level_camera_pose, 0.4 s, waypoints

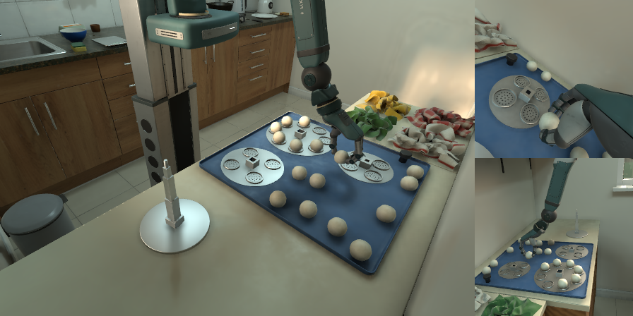R 317 433 630, 8 99 6, 68 -1 -74, 33, tips 15 22 124, 21 70 126, 4 71 125. Base. Camera 494, 2 59 81, 100 -3 0
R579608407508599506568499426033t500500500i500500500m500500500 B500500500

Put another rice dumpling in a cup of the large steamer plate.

R580607433506599508577500437018t500503500i500498500m500499500
